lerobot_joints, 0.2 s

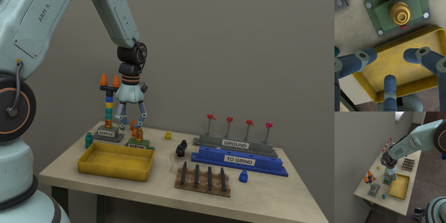R joints 20 23 112 4 39 120, 426 -152 124, 2 0 -100, -79 -61 -2, 40, tips 0 -28 147, 24 14 146, -24 14 146. Torso joints 304. Base. Camera -429 -356 469, 95 8 -31, 11 -99 10
{"j1.pos": 19.7, "j2.pos": 22.7, "j3.pos": 111.5, "j4.pos": 3.8, "j5.pos": 39.5, "j6.pos": 119.7, "grip.pos": 28, "thumb_x.pos": 0.0, "thumb_y.pos": -28.0, "thumb_z.pos": 146.8, "index_x.pos": 23.9, "index_y.pos": 14.2, "index_z.pos": 146.5, "middle_x.pos": -23.9, "middle_y.pos": 13.7, "middle_z.pos": 146.5, "t1.pos": 303.6, "forward.pos": 0.0, "left.pos": 0.0, "turn_left.pos": 0.0}

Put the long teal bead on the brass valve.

{"j1.pos": 18.8, "j2.pos": 21.3, "j3.pos": 113.7, "j4.pos": 3.6, "j5.pos": 39.1, "j6.pos": 111.8, "grip.pos": 28, "thumb_x.pos": 0.0, "thumb_y.pos": -28.0, "thumb_z.pos": 146.9, "index_x.pos": 23.7, "index_y.pos": 14.2, "index_z.pos": 146.5, "middle_x.pos": -24.1, "middle_y.pos": 13.7, "middle_z.pos": 146.4, "t1.pos": 303.6, "forward.pos": 0.0, "left.pos": 0.0, "turn_left.pos": 0.0}
